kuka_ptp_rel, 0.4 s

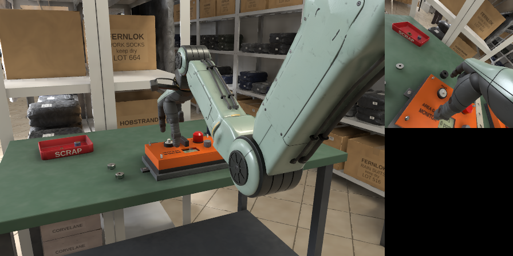R joints -2 26 96 1 -82 -1, 733 46 93, 5 0 -100, 100 6 5, 72, tips 21 -5 149, 19 121 149, 8 52 89, -13 49 79. Torso joints 661. Base. Camera -111 281 367, 90 -33 -28, -34 -94 0

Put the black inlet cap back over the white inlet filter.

PTP_REL {A1 0.00, A2 0.19, A3 -0.14, A4 0.00, A5 -0.04, A6 0.00}
GRIP(80.8)
SET_thumb({thumb_x -2.2, thumb_y -0.2, thumb_z 0.1})
SET_index({index_x -0.3, index_y 1.2, index_z 0.3})
